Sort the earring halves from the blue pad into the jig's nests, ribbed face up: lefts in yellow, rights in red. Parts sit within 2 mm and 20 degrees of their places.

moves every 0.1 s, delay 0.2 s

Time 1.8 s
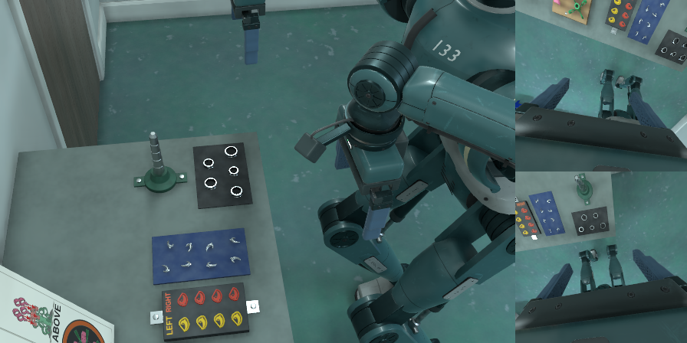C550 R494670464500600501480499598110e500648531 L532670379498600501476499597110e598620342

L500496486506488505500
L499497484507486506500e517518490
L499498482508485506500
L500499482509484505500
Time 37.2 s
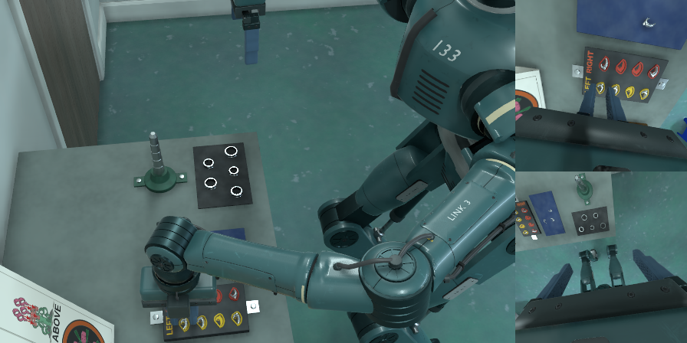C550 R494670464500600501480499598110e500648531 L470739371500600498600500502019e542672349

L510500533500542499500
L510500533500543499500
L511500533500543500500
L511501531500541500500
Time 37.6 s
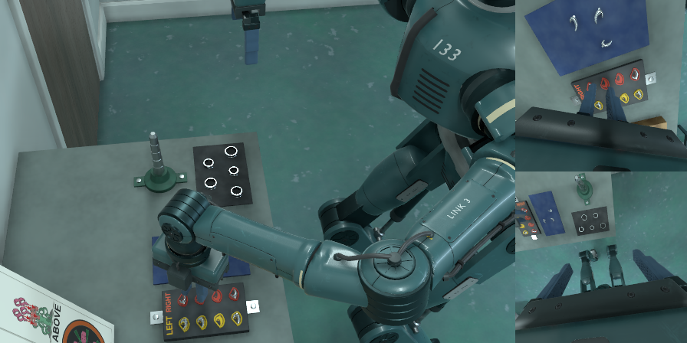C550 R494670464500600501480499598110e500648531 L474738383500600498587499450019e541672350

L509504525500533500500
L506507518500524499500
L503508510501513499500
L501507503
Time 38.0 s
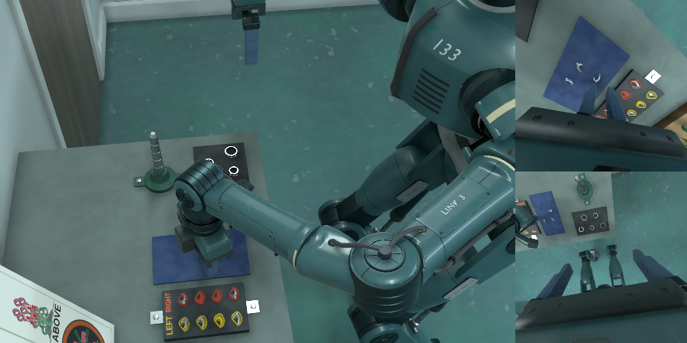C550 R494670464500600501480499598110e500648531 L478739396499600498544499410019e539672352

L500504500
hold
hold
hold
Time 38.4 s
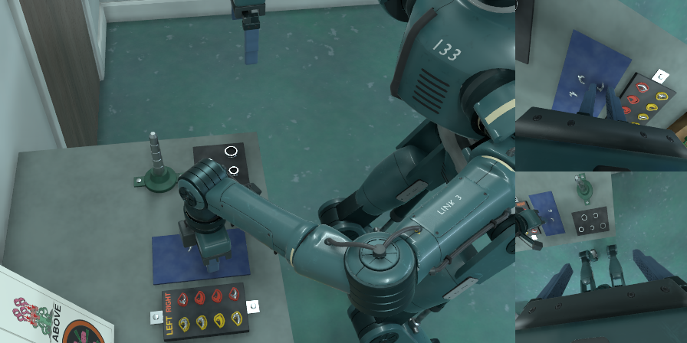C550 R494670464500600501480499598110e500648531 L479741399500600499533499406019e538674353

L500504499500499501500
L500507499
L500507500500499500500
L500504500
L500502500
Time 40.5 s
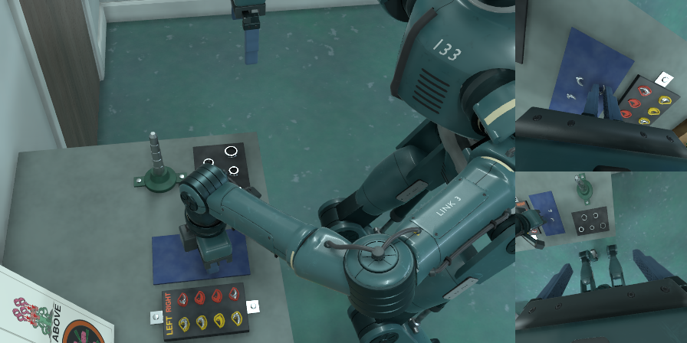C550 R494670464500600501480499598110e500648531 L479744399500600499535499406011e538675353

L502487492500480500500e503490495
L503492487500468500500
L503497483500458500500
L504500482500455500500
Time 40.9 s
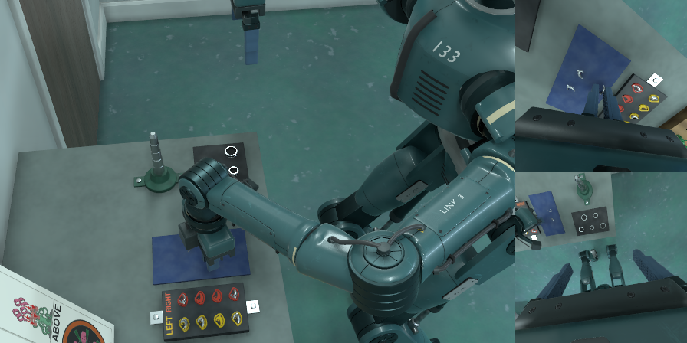C550 R493670464500600501480499598110e500648530 L479739397500600499548499413011e539671352

L504500482500454500500
L504500482500454500500
L504501482500456500500
L503504485500464500500
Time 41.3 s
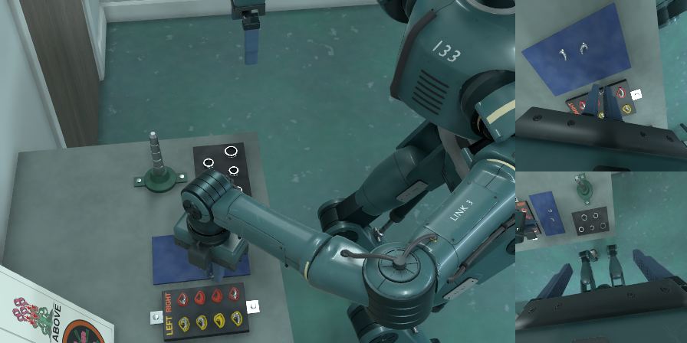C550 R494670464500600501480499598110e500648530 L481738388500600499595500470011e544672346

L502507490500474500500
L501508495500486500500
L500507498500495500500
hold
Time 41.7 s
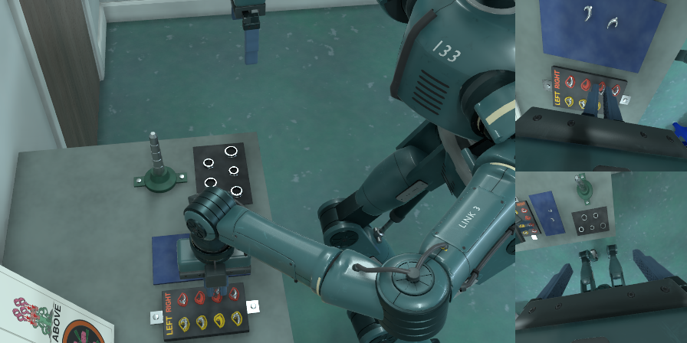C550 R494670464500600501480499598110e500648531 L483739383500600499599500515011e546673344

hold
hold
L500501500
L500502500500501500506
L500502500
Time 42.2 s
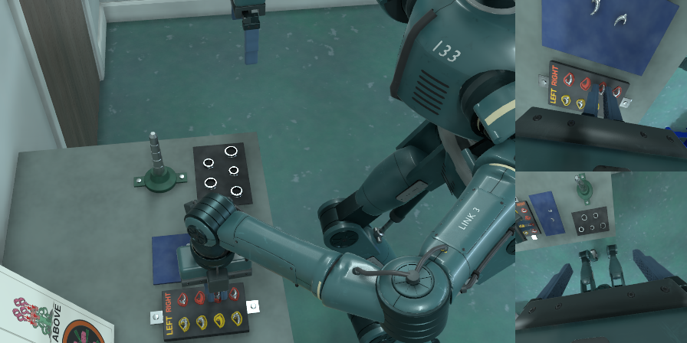C550 R494670464500600501480499598110e500648531 L483741382500600499598500519011e547673344

hold
hold
hold
hold
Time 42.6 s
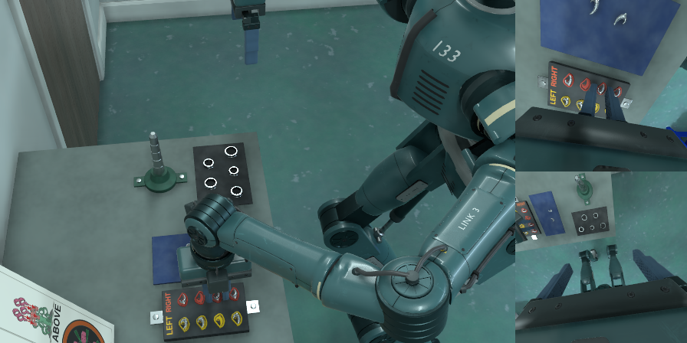C550 R494670464500600501480499598110e500648530 L483742382500600499598500519017e547674344

L500495501
L500491502500501500503
L499490508500506500500
L497492517500512500500
L495496528500519500500
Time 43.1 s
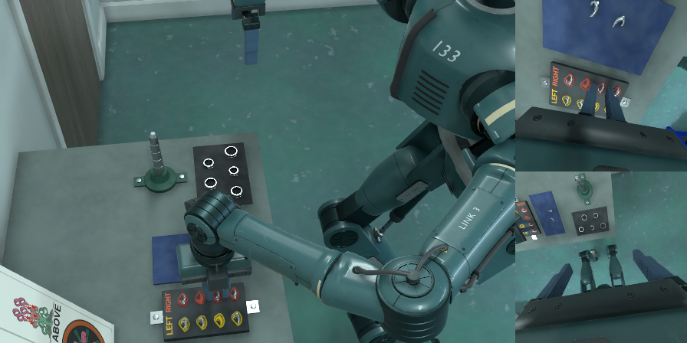C550 R494670464500600501480499598110e500648530 L483740383500600499598500518017e546673344

L494499536500524500500e482497518
L493500539500527500500
L493501538500526500500
L495505531500521500500
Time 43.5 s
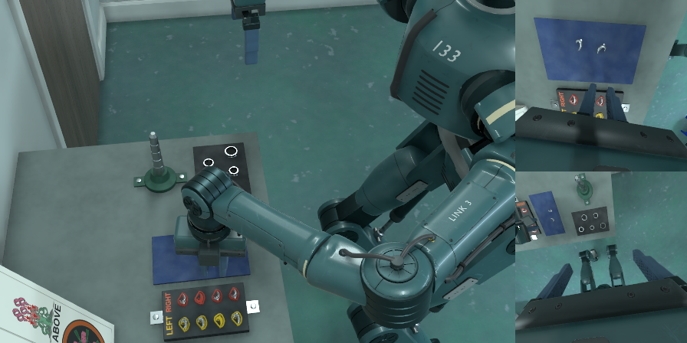C550 R494670464500600501480499598110e500648530 L481738394500600499600500491020e541672350

L497507522500515500500
L498508511500508500500
L499507503
L500504500
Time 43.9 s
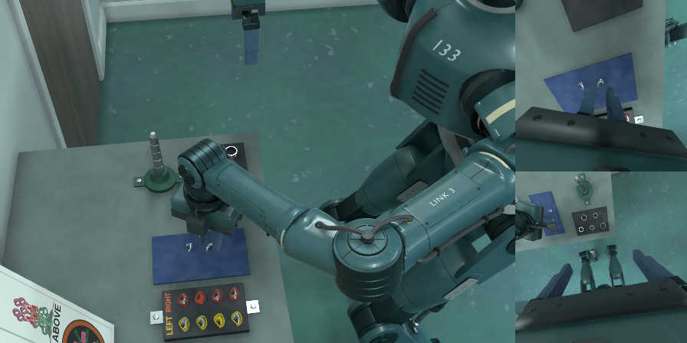C550 R494670464500600501480499598110e500648531 L478740408500600499591500459020e534673358

hold
hold
L500504499500497500500
L499507499501494500500
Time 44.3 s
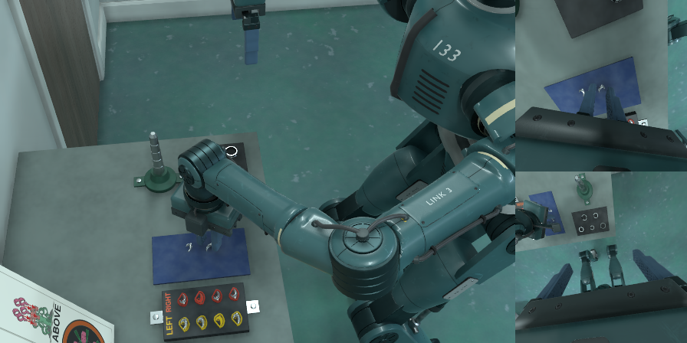C550 R494670464500600501480499598110e500648531 L478741409500600499591500458020e533674359

L499507499
L500504500
L500502500
hold
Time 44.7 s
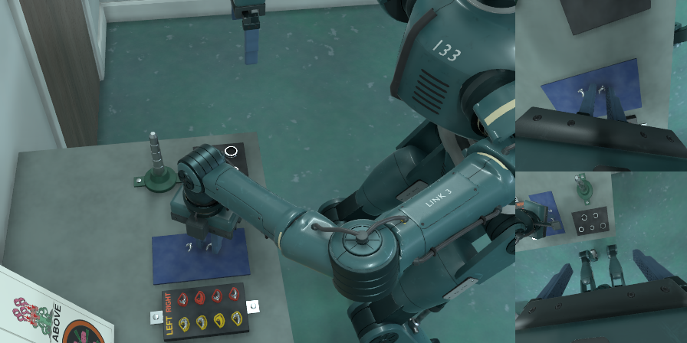C550 R494670464500600501480499598110e500648531 L478744408500600499593500463020e534675359

L500501500500500500497
hold
L500501500500500500497
L500501500500500500497
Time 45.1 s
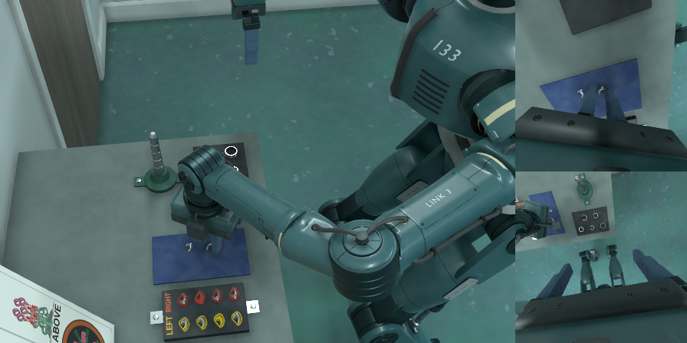C550 R494670464500600501480499598110e500648531 L478744408500600499593500463017e534675359

L500501500500500500497
L500501500500500500497
L500501500500500500497
hold
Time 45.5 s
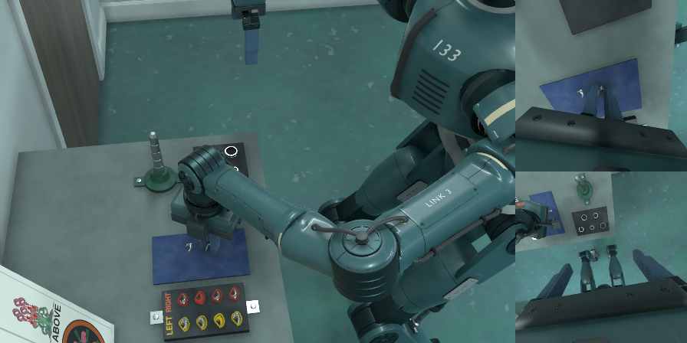C550 R494670464500600501480499598110e500648531 L478744408500600499593500463011e534675359

hold
L500501500500500500497
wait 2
L500494500
L500488500500502500500
L499485497500510500500
L499487492500521500500
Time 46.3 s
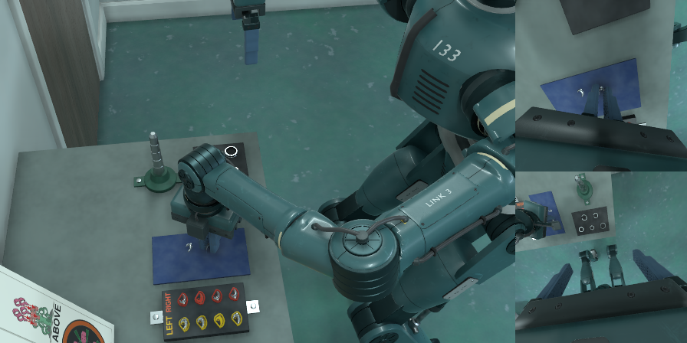C550 R493670464500600501480499598110e500648531 L478742408500600499593500462010e534675359

L498492487500534500500
L498497485500543500500
L498500483500547500500
L498500483500548500500
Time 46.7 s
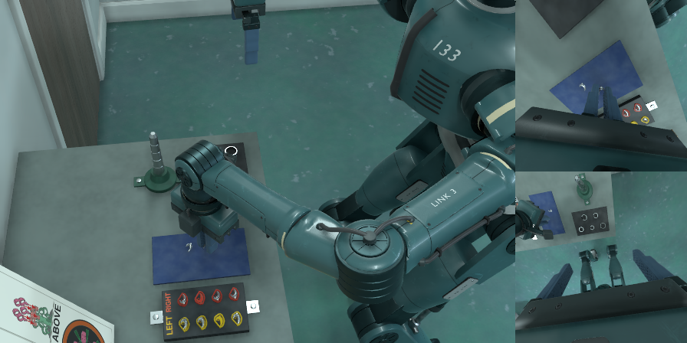C550 R494670464500600501480499598110e500648531 L477738404500600499571499430010e535672357

L499501482500548500500
L499500483500549501500e506496492
L498500483500548501500
L498500483500548500500
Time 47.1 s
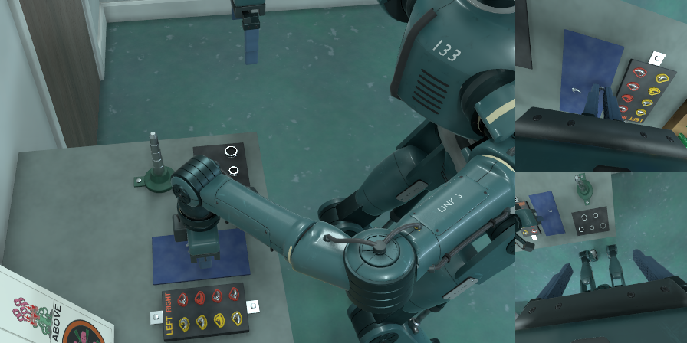C550 R494670464500600501480499598110e500648531 L477738395500600499497499400010e538672353

L498500482500548500500
L498500482500549500500
L498500483499549500500
L499501483499547500500
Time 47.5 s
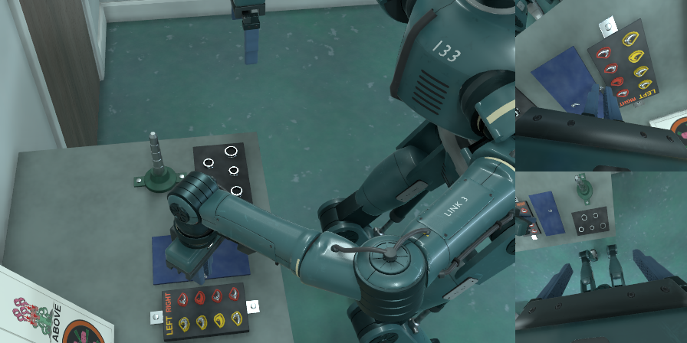C550 R494670464500600501480499598110e500648531 L476738389500600500438499421010e540671351

L499504486500538500500
L499507491500527500500
L499508495500515500500
L500507498
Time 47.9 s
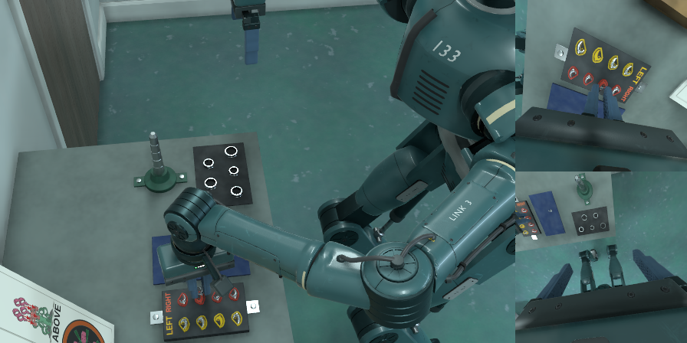C550 R494670464500600501480499598110e500648530 L476739382500600499404500473010e542672348

L500504500
hold
hold
hold
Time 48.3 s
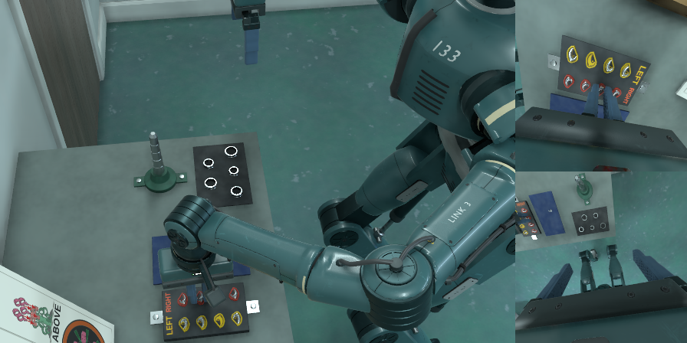C550 R494670464500600501480499598110e500648530 L475741381500600499402500481010e542673348

L500501501
L500501501500500500506
hold
hold
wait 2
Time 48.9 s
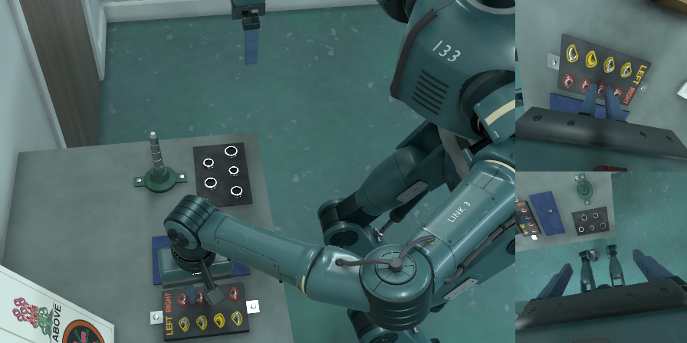C550 R494670464500600501480499598110e500648530 L475742382500600499402500481016e542673349

hold
L500496500
L499491502500501500503
L498490509500505500500
L496492518500509500500
L493496528500514500500e485495516
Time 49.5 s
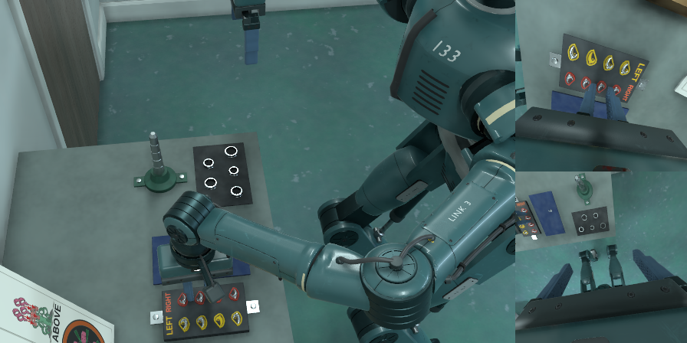C550 R494670464500600501480499598110e500648530 L475739382500600499402500483019e542673349

L491499536500518500500
L491500540500520500500
L492501539500520500500
L493504531500516500500
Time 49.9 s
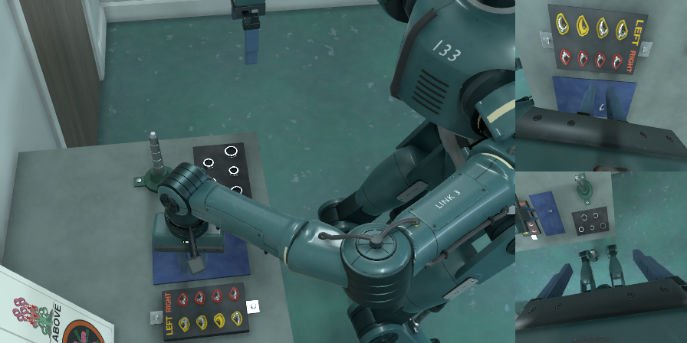C550 R494670464500600501480499598110e500648531 L472738396500600499400500506019e536671355

L495507522500511500500
L497508511
L499507503500502501500
L500505500
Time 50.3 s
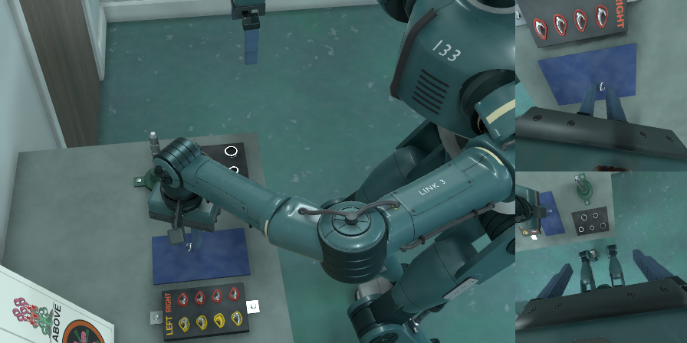C550 R494670464500600501480499598110e500648531 L469740408500600499404500527019e530673364

L500502500500500500500
hold
hold
L500503500
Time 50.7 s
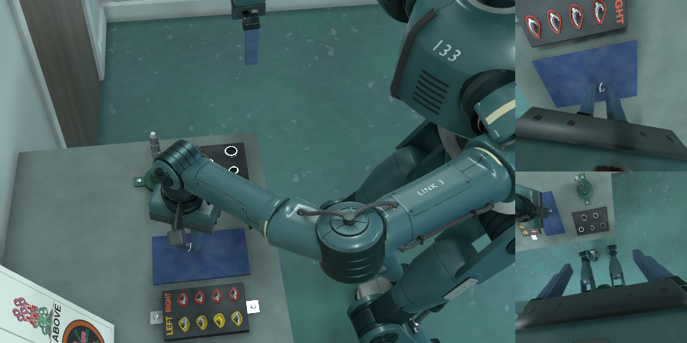C550 R494670464500600501480499598110e500648531 L469742408500600499404500528019e530674365

L500506500500499500500
L500507500
L500505500
hold
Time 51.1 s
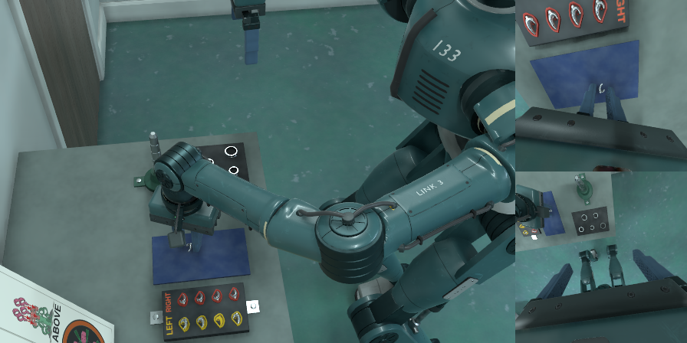C550 R494670464500600501480499598110e500648531 L469743408500600499404500527019e529674365

hold
L500500499500500500497
hold
L500500500500500500497
hold
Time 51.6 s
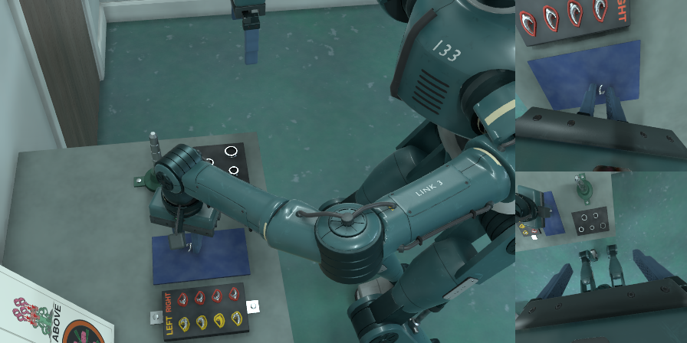C550 R494670464500600501480499598110e500648531 L469744408500600499404500527016e529675365

L500500500500500500497
hold
L500500500500500500497
hold
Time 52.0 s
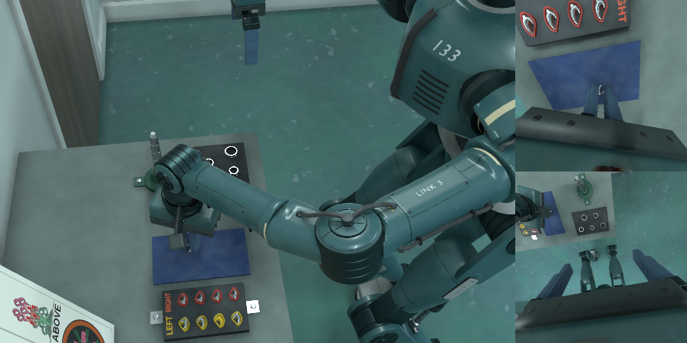C550 R494670464500600501480499598110e500648531 L469744408500600499404500527011e530675365

hold
hold
L500494500
L501488499
L504485491500498500500
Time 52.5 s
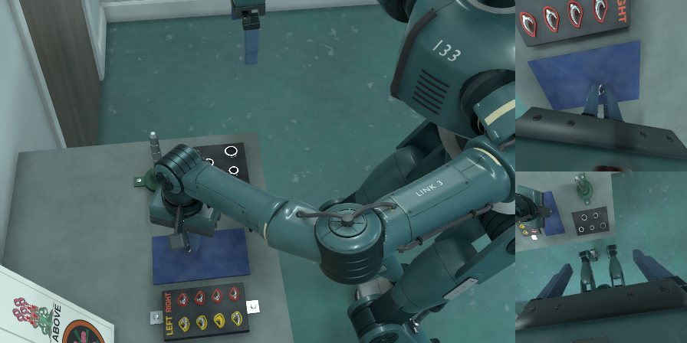C550 R494670464500600501480499598110e500648531 L469744408500600499404500527011e530675365

L507487482500495500500
L512492470500491500500
L516497462500489500500
L517500459500489500500
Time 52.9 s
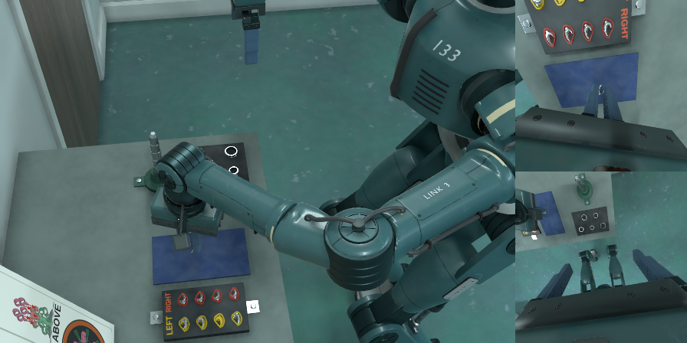C550 R494670464500600501480499598110e500648531 L471738403500600499402500522011e532672361

L517500459500489500500
L517500459500489500500
L516501460500489499500
L513504467500491499500
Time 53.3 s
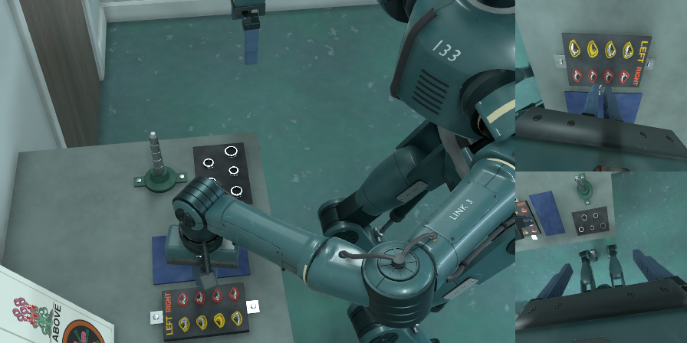C550 R494670464500600501480499598110e500648531 L479738385499600499400499505011e542671348

L509507477500494500500
L505508488500497500500
L501507497
L500505500
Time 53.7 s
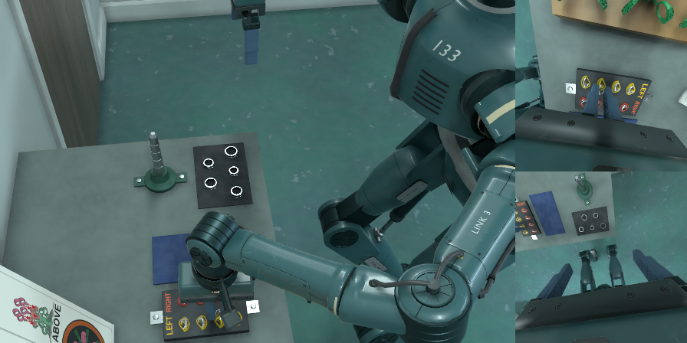C550 R494670464500600501480499598110e500648531 L484740372499600499400499493011e551672340

hold
L500500500
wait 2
L499500500
L499501500500499500505
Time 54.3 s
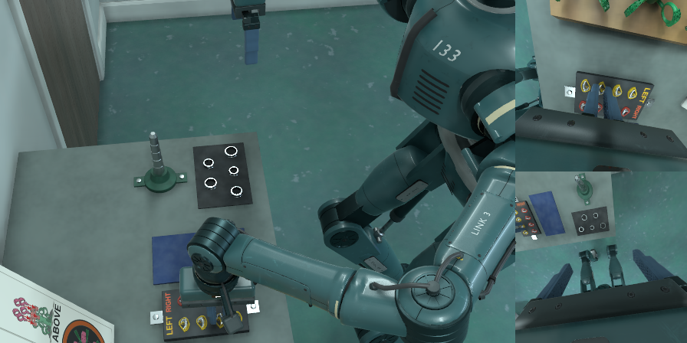C550 R494670464500600501480499598110e500648531 L484741372500600499400500493011e552672340

hold
L500501500
hold
hold
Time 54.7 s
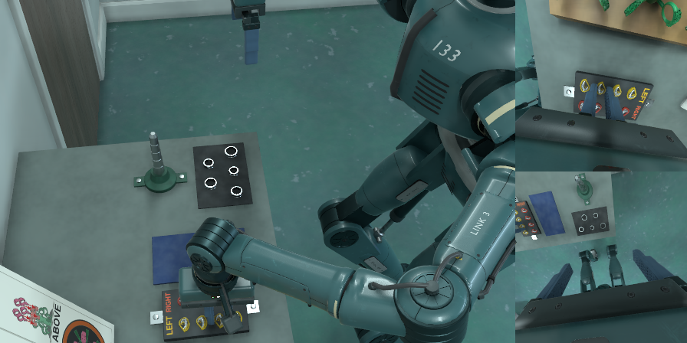C550 R494670464500600501480499598110e500648531 L484742372500600499400500492016e551673340

hold
L500495500
L499490499500500500497
L493490497
L487493495
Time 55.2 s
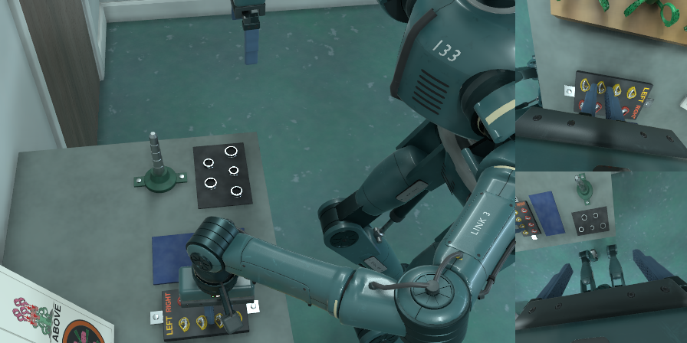C550 R494670464500600501480499598110e500648531 L484740372500600499400500492015e551672340

L479496493
L473499491e482499515
L476503491e484499514
L483506493
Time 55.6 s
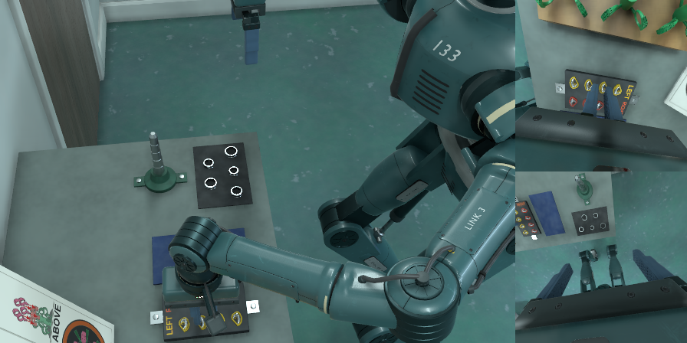C550 R494670464500600501480499598110e500648531 L477738369500600499400500492013e548671343

L491506496
L497505499
hold
hold
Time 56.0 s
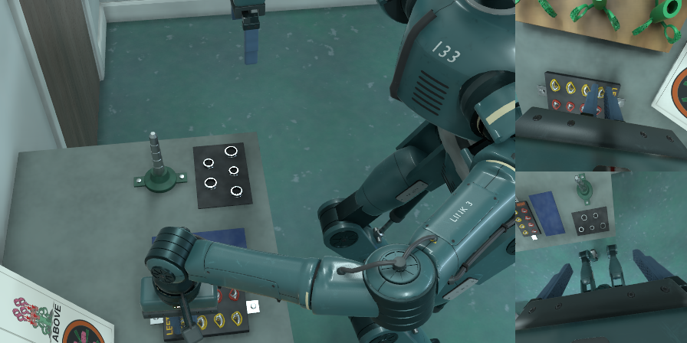C550 R493670464500600501480499598110e500648530 L471740366500600499400500492013e543672348

hold
L501503500
L501505501500501500500
L501504500
L501502500
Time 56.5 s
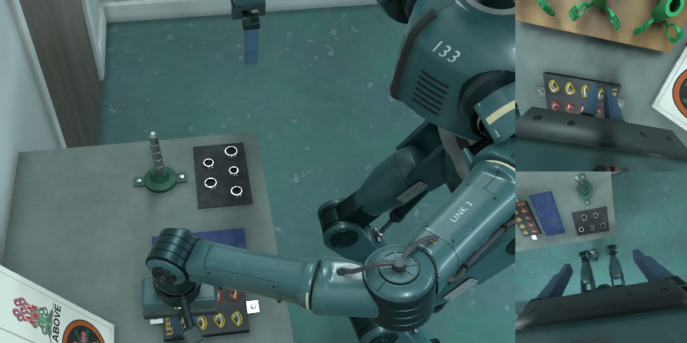C550 R494670464500600501480499598110e500648530 L471741367500600499400500492013e543673348

hold
L502500500
hold
L502500500
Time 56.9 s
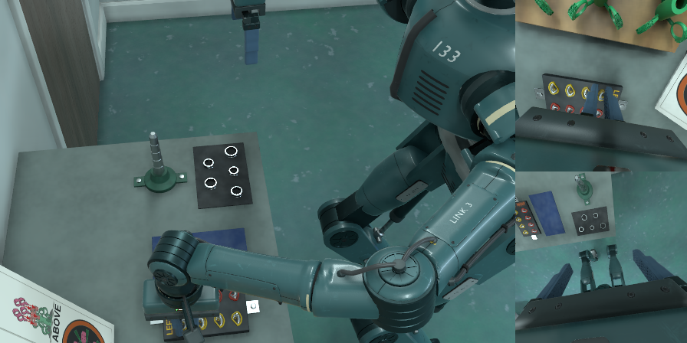C550 R494670464500600501480499598110e500648530 L471742367500600499400500493013e543673347

hold
L501500501
hold
hold
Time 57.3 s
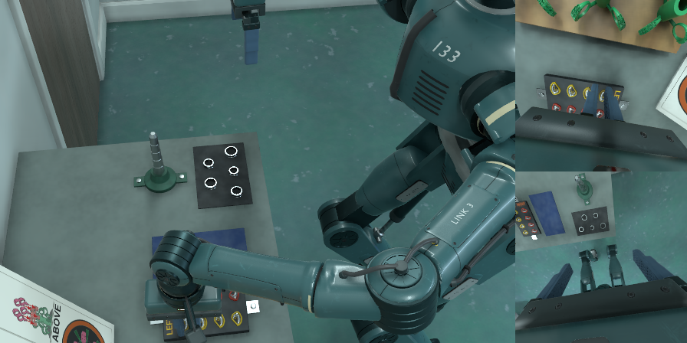C550 R494670464500600501480499598110e500648530 L472742367500600499400500493013e544673347

L499498500
L498495499
L498491496
L499489493
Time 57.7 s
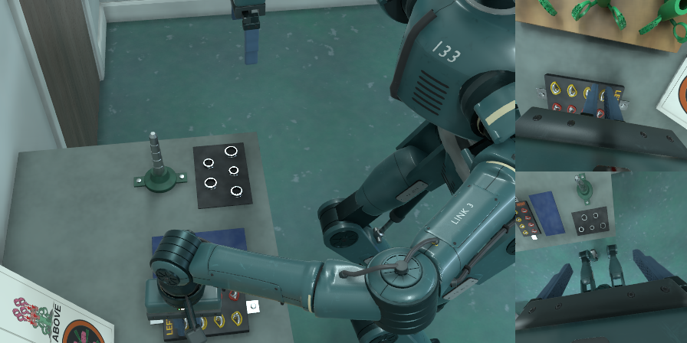C550 R494670464500600501480499598110e500648530 L472742367500600499400500493013e543673347

L499493495
hold
L500500500
hold
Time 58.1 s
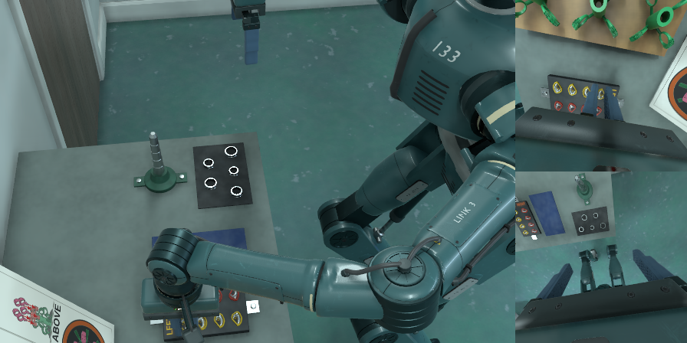C550 R494670464500600501480499598110e500648530 L471738365500600499400500493013e544671347

L501497500500500500540
L503484502499500500540
L507470505499500500540
L510460508500500500538
L511458510
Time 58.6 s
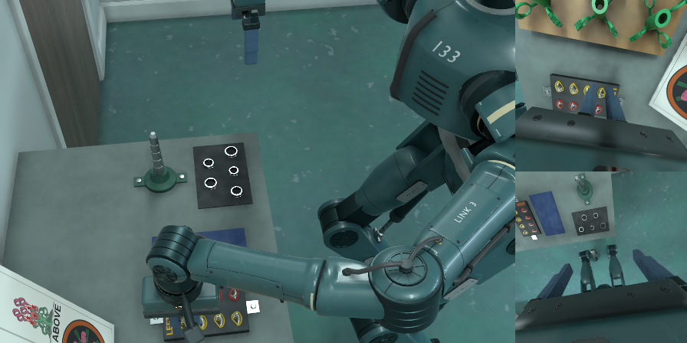C550 R493670464500600501480499598110e500648530 L472735365500600499400500493022e544670346

L509464508
L507476505
L503488502
hold
